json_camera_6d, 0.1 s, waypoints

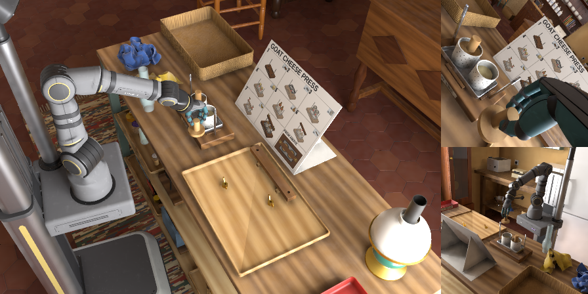R -83 -89 1577, -1 68 74, 79 -44 42, 17, tips 13 23 104, 18 52 105, 3 53 105. Camera 2084, 1 -67 -74
{"arm": {"position": [-0.083, -0.089, 1.577], "rotation": [-0.611, -0.587, 0.532, 0.792, -0.445, 0.419], "gripper": 0.017, "thumb": [0.013, 0.023, 0.104], "index": [0.018, 0.052, 0.105], "middle": [0.003, 0.053, 0.105]}}

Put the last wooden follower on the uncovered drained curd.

{"arm": {"position": [-0.068, -0.153, 1.637], "rotation": [-0.625, -0.586, 0.516, 0.781, -0.463, 0.420], "gripper": 0.003, "thumb": [0.014, 0.038, 0.100], "index": [0.018, 0.043, 0.102], "middle": [0.003, 0.047, 0.103]}}
